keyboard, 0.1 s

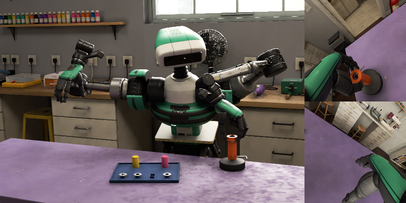R -336 340 1885, 0 100 0, -55 0 -84, 96, tips 15 -12 123, 21 106 124, 4 106 125, -13 107 122, -28 104 102. L 275 461 1642, -1 100 1, -94 -1 35, 33, tips 16 -23 124, 24 -70 125, 6 -71 125, -9 -40 59, -21 -40 53. Base. Camera 1401, -1 19 98, 100 3 0

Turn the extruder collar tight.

L> a1 w1 e11 x15
